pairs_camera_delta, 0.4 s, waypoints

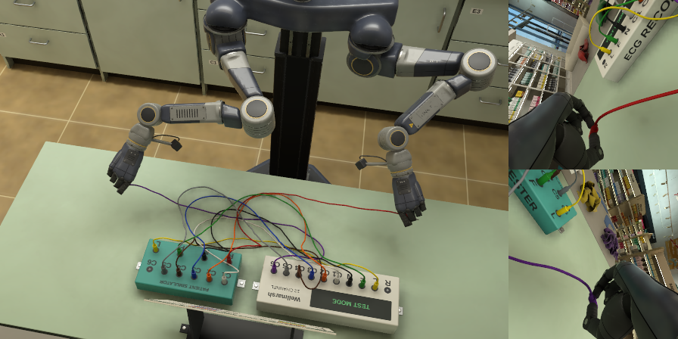R -389 50 1621, -47 56 68, -15 71 -69, 1, tips 18 35 106, 18 58 108, 7 45 63, -10 43 55, -22 42 50. L 437 137 1554, 43 65 62, 10 -72 68, 1, tips 18 -35 106, 19 -58 108, 6 -45 63, -10 -42 56, -22 -41 51. Base. Camera 1427, 1 -61 -80

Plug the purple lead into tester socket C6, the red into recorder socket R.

R: position x=+33 y=+29 z=-60 rotation rx=-7.5 ry=+23.1 rz=-9.5 grip=-1 thumb thumb_x=+1 thumb_y=+8 thumb_z=-5 index index_x=+2 index_y=-8 index_z=-5 middle middle_x=+0 middle_y=+0 middle_z=+0 ring ring_x=+0 ring_y=-1 ring_z=+0 little little_x=+0 little_y=+0 little_z=+0 | L: position x=-11 y=+24 z=-63 rotation rx=-0.4 ry=-22.9 rz=+11.7 grip=-1 thumb thumb_x=+1 thumb_y=-8 thumb_z=-5 index index_x=+1 index_y=+8 index_z=-5 middle middle_x=+0 middle_y=+1 middle_z=+0 ring ring_x=+0 ring_y=+0 ring_z=+0 little little_x=+1 little_y=+0 little_z=+0 | base forward=+0 left=+0 turn_left=+0.0
